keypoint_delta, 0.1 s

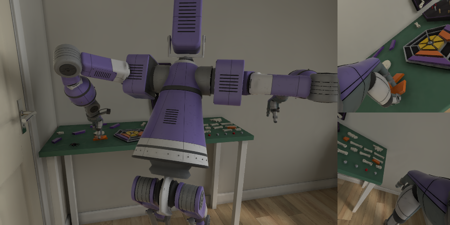R 537 308 1120, 0 100 0, 11 0 99, 72, tips 15 -12 123, 15 106 124, 6 44 74, -10 40 66. L -372 427 1149, 0 100 0, 16 0 -99, 8, tips 15 -29 124, 16 -62 126, 7 -44 66, -10 -41 57. Base. Camera 469, 0 25 97, 100 -1 0

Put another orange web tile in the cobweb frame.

R500500500501500505500500496t500500500i500500500m500500500r500500500 L501497500498500509501500492t502485496i502514496m500500498r500500500 B500500500
